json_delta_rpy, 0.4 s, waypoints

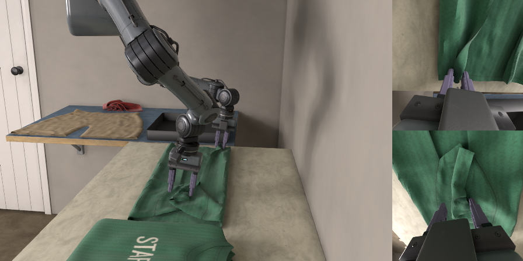R 232 -284 41, -13 4 -99, 94 -30 -14, 55. L 452 165 30, -14 3 -99, -94 30 14, 22. Base. Camera 106 -1392 546, 15 95 -27, 99 -15 0

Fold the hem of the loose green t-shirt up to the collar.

{"right": {"position": {"x": -90.3, "y": 36.1, "z": -3.0}}, "left": {"position": {"x": -57.3, "y": 13.1, "z": -0.4}}, "base": {"forward": 0.1, "left": 0.0, "turn_left": 0.0}}
